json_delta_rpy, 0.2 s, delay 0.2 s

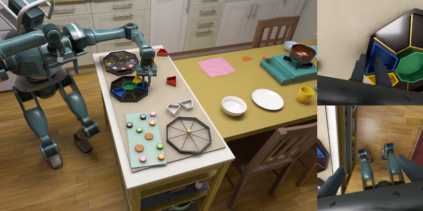R 352 21 254, 0 0 -100, 0 -100 0, 110. L 417 439 56, 0 0 -100, -58 -81 0, 20. Base. Camera 1279 -212 937, -54 47 -70, 62 78 5

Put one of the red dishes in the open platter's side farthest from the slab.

{"left": {"position": {"x": 2.9, "y": 9.7, "z": 8.7}, "rotation": {"roll": 0.1, "pitch": 0.0, "yaw": -0.2}}}
